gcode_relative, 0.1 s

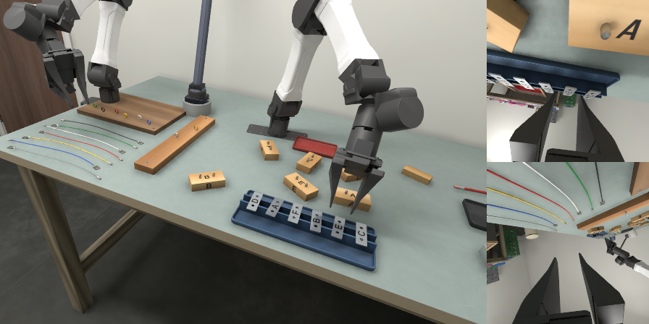R 318 -207 116, 46 72 -52, -81 58 8, 36. L 450 463 55, 67 -15 -73, 21 98 -1, 38. Camera 928 323 420, -84 -12 -54, -20 98 9

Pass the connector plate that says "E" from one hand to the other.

T2 G91 G1 X3.1 Y1.4 Z-4.1 A0.0 B-0.4 C0.2 S38.0
